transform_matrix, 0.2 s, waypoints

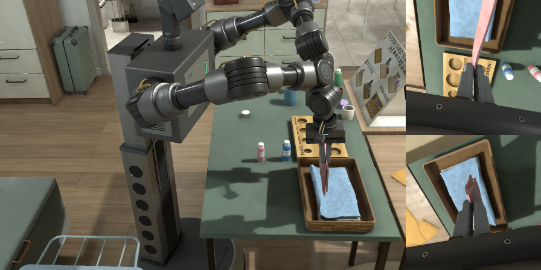R 602 -142 227, 10 2 -100, -98 -20 -10, 5. L 561 71 228, 9 2 -100, -98 -19 -10, 4. Base. Camera 701 -1280 1081, -33 76 -56, 93 36 -6
right matrix: 0.196 -0.976 0.095 0.602 -0.981 -0.195 0.019 -0.142 0.000 -0.097 -0.995 0.227; gripper: 0.005
left matrix: 0.194 -0.977 0.093 0.561 -0.981 -0.193 0.022 0.071 -0.003 -0.095 -0.995 0.228; gripper: 0.004
base: 0.000 0.000 0.000

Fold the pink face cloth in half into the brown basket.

right matrix: 0.251 -0.960 0.122 0.646 -0.968 -0.248 0.033 -0.150 -0.001 -0.127 -0.992 0.225; gripper: 0.004
left matrix: 0.250 -0.960 0.128 0.592 -0.968 -0.248 0.032 0.060 0.001 -0.132 -0.991 0.226; gripper: 0.001
